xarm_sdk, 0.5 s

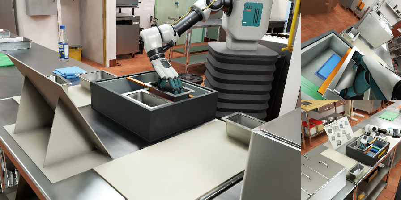R 454 -415 1010, -7 -5 -100, 71 70 -8, 95, tips 17 -3 124, 25 124 115, 4 91 125, -12 123 115, -19 34 62. Base. Camera 1556 -498 1395, -94 2 -35, 0 100 4
arm.set_servo_cartesian([453.6, -414.9, 1010.1, -175.2, -0.8, 134.2])
arm.set_gripper_position(839)
arm.move_thumb(17.3, -2.6, 123.9)
arm.move_index(24.9, 123.7, 115.2)
arm.move_middle(4.3, 90.5, 125.2)
arm.move_ring(-12.4, 123.3, 115.0)
arm.move_little(-18.6, 33.5, 62.2)
base.move(0.0, 0.0, 0.0)

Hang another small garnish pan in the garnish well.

arm.set_servo_cartesian([454.5, -414.2, 1001.7, -175.3, -0.7, 134.2])
arm.set_gripper_position(850)
arm.move_thumb(20.2, -22.8, 117.0)
arm.move_index(24.2, 129.4, 111.1)
arm.move_ring(-14.3, 137.8, 104.5)
arm.move_little(-18.4, 33.3, 62.3)
base.move(-0.1, -0.1, 0.0)
